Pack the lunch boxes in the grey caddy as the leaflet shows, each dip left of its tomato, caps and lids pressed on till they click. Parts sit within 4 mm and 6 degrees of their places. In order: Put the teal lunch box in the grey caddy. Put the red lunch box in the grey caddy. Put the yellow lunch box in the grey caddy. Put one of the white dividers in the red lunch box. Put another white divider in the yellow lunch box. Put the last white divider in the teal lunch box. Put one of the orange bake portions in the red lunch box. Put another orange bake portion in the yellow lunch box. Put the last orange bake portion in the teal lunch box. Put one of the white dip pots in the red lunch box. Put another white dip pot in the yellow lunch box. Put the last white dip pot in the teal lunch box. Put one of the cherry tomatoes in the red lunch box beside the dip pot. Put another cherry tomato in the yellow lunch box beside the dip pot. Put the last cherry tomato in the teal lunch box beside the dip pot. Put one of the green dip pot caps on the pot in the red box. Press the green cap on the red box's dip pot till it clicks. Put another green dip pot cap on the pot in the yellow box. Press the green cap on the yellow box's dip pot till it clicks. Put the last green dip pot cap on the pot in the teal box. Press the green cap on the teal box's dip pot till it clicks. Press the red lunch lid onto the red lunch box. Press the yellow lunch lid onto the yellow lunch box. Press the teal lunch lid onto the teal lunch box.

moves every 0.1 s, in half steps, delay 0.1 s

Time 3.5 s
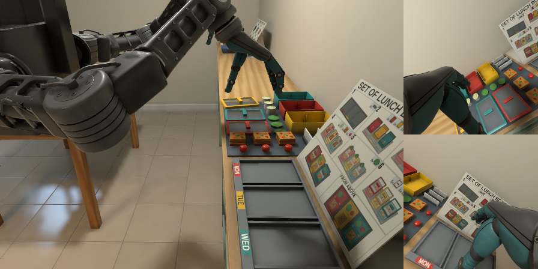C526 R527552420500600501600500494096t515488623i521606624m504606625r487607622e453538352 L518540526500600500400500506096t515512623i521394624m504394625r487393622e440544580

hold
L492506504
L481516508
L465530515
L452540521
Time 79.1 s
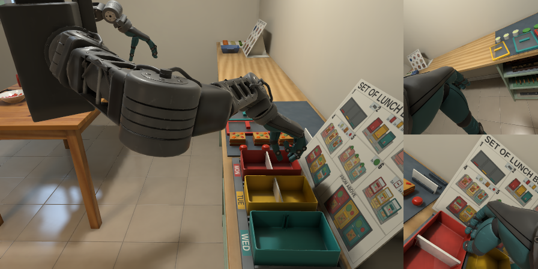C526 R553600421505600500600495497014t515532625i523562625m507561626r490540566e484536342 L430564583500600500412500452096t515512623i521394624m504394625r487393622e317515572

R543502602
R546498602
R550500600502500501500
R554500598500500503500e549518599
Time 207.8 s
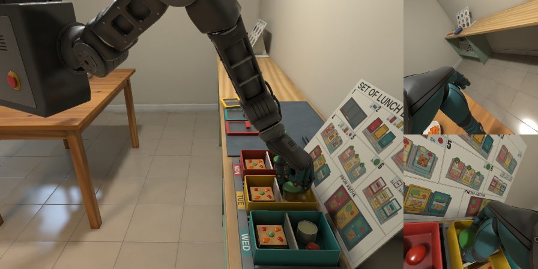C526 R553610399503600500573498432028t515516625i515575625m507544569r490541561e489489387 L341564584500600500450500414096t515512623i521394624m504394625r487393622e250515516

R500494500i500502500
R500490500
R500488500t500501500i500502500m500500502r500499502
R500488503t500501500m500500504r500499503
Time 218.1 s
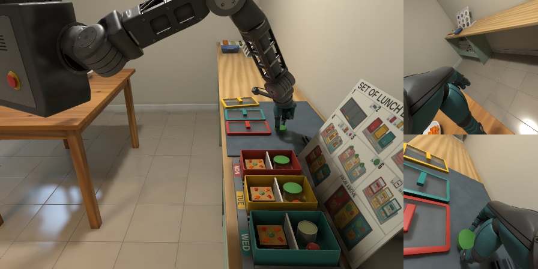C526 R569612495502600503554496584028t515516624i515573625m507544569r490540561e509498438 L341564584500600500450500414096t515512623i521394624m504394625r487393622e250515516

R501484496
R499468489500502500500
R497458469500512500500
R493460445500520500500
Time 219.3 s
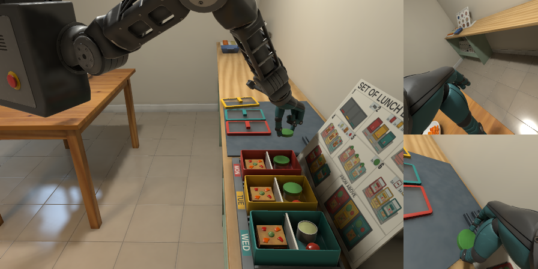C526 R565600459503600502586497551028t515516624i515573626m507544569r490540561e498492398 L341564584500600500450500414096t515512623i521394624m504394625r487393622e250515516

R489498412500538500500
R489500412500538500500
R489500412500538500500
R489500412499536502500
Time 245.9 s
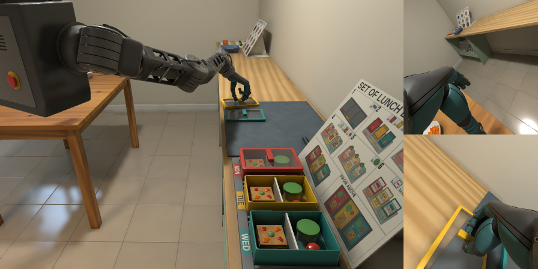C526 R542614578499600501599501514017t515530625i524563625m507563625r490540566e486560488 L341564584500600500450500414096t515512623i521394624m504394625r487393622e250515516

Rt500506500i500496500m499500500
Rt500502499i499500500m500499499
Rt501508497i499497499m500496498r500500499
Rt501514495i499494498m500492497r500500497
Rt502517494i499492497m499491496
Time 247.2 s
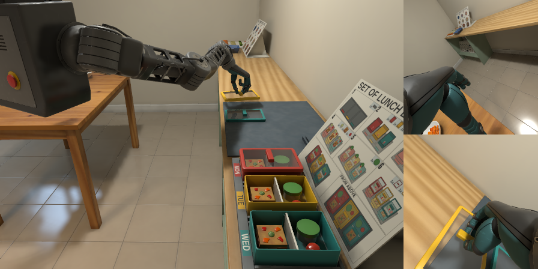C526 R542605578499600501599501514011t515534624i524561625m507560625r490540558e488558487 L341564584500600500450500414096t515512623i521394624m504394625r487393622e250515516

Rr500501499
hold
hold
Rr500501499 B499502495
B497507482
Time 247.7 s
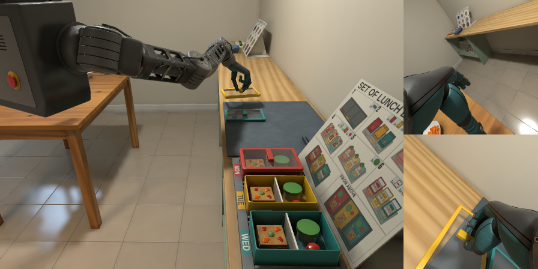C526 R542602578499600501599501514011t515534624i524560625m507560625r490542556e489557487 L341564584500600500450500414096t515512623i521394624m504394625r487393622e250515516

B493514465
B489519450
B487523440
B486523438
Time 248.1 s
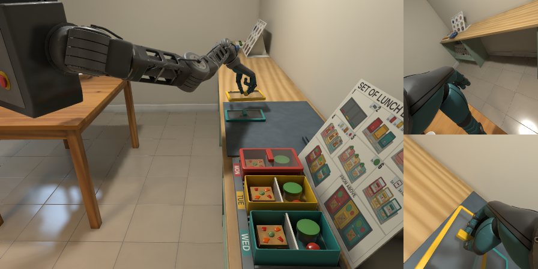C526 R547602562499600501600501505011t515534624i524560625m507560625r490543556e486557477 L348563587500600500442500419096t515512623i521394624m504394625r487393622e251515528

B485520443
B488515455
B493509472
hold
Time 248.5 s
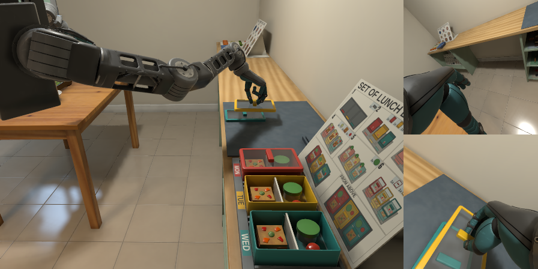C526 R552602531499600501599501488011t515534624i524560625m507560625r490543556e477557457 L359564589500600500429500430096t515512623i521394624m504394625r487393622e254515548

hold
hold
hold
hold
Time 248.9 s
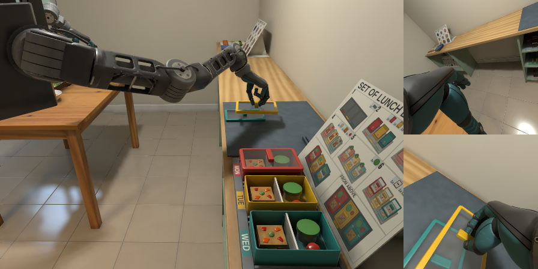C526 R552602528499600501599501486011t515534624i524560625m507560625r490543556e476557455 L361564590500600500428500431096t515512623i521394624m504394625r487393622e255515550

hold
hold
R499484494
R500468484
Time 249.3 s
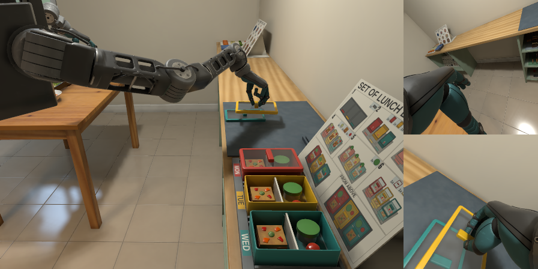C526 R552602528499600501599501486011t515534624i524560625m507560625r490543556e476557456 L361564590500600500428500431096t515512623i521394624m504394625r487393622e255515550

R500462462
R498468439
R494478415500498500500
R493486401
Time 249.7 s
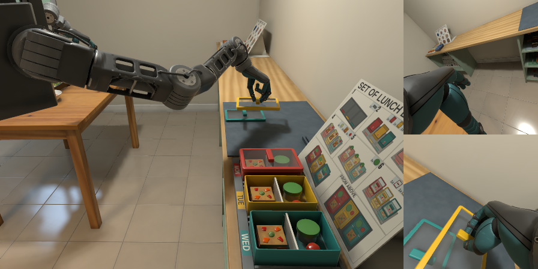C526 R552594519500600501599501487011t515534624i524560625m507560625r490543556e480559446 L361564590500600500428500431096t515512623i521394624m504394625r487393622e255515550

R493494394
R494498393499498502500
R493500391e504504384
R493500391500498500500
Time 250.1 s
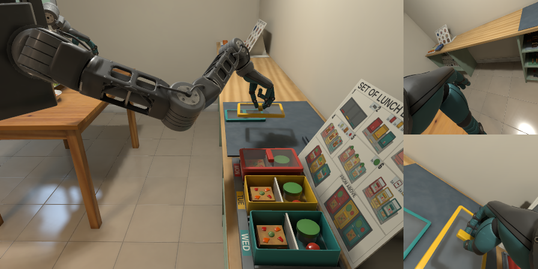C526 R550593496500600501599500488011t515534624i524560625m507560625r490543556e483565423 L361564590500600500428500431096t515512623i521394624m504394625r487393622e255515550

R494500393
R493502394500498503500
R493502394500498503500
R496500391500498500500
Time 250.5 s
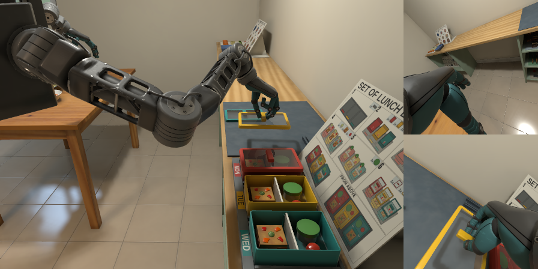C526 R548593473500600501599500490011t515534624i524560625m507560625r490543556e481563398 L361564590500600500428500431096t515512623i521394624m504394625r487393622e255515550

R496500391500498500500
R494500393499498502500
R493500394499498502500
R494500397500498500500
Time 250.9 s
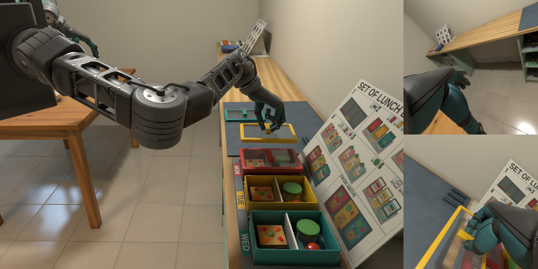C526 R547593450500600501600500491011t515534624i524560625m507560625r490543556e475551375 L361564590500600500428500431096t515512623i521394624m504394625r487393622e255515550

R494498397500496500500e463328441
R493498394e458334469
R495496388e451366478
R493500388e452398487
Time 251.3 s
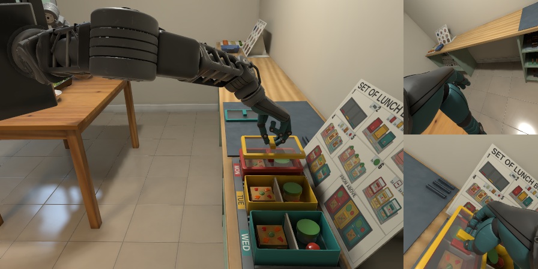C526 R545593427501600501600500493011t515534624i524560625m507560625r490543556e467517362 L361564590500600500428500431096t515512623i521394624m504394625r487393622e255515550

R493500391502498501500e454420491
R494506397
R495512411500498500500
R495518427
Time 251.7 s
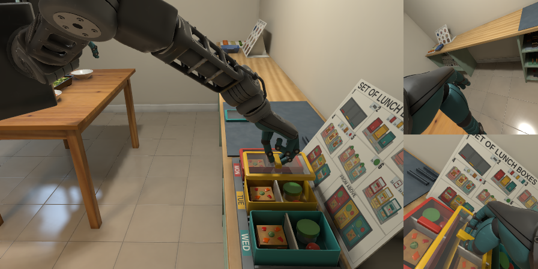C526 R543594405500600501600500494011t515534624i524560625m507560625r490543556e457499360 L361564590500600500428500431096t515512623i521394624m504394625r487393622e255515550

R496522448
R498524468
R499516486
R500506497
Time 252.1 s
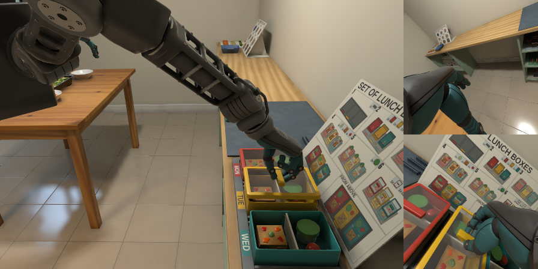C526 R543598395501600501600500495011t515534624i524560625m507560625r490543556e454497359 L361564590500600500428500431096t515512623i521394624m504394625r487393622e255515550

hold
hold
R502500501497498500500
R502502501496498499500
R502506501
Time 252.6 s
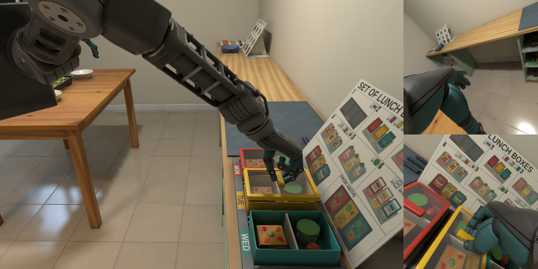C526 R543599395500600501600500495011t515534624i524560625m507560625r490543556e455497359 L361564590500600500428500431096t515512623i521394624m504394625r487393622e255515550

R500510500
R500514500
R500518500
R500512500
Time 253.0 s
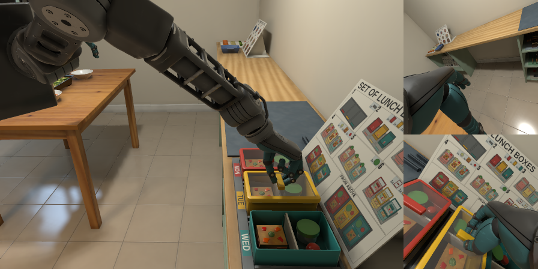C526 R543601395501600499600499495011t515534624i524560625m507560625r490543556e456499359 L361564590500600500428500431096t515512623i521394624m504394625r487393622e255515550

R502504501
hold
R500500500
hold
R499506502
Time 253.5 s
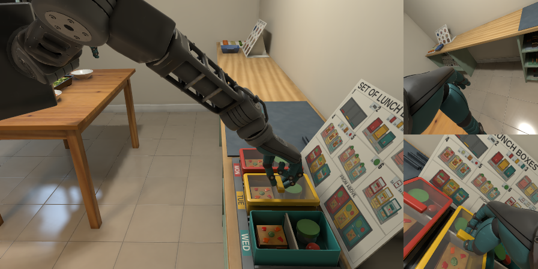C526 R543603395501600499600499495011t515534624i524560625m507560625r490543556e456500359 L361564590500600500428500431096t515512623i521394624m504394625r487393622e255515550

R497512500
R494518501
R492524501
R489530501
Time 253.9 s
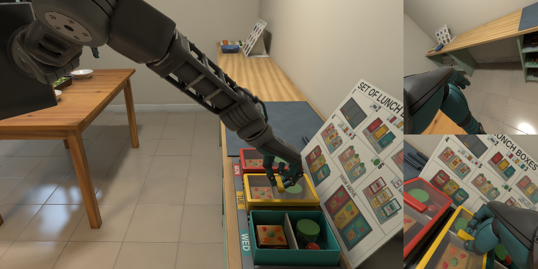C526 R543603395501600500600499495011t515534624i524560625m507560625r490543556e456500358 L361564590500600500428500431096t515512623i521394624m504394625r487393622e255515550

R487534500
R489534501
R489532501
R492526501
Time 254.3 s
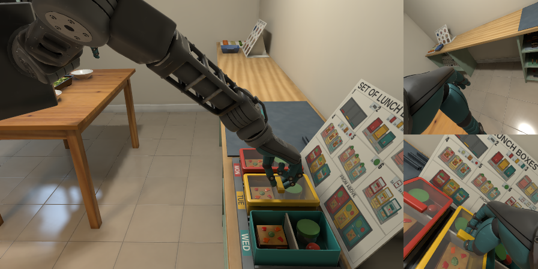C526 R543603395501600500600499495011t514534624i524560625m507560625r490543556e456500358 L362564590500600500428500431096t515512623i521394624m504394625r487393622e255515550

R494518501
R497510500
R500504500
R500500500
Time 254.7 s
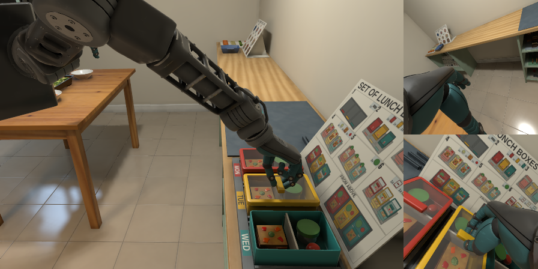C526 R543603395501600500600499495011t515534624i524560625m507560625r490543556e456500359 L361564590500600500428500431096t515512623i521394624m504394625r487393622e255515550

R502498501
hold
hold
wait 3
R503498500
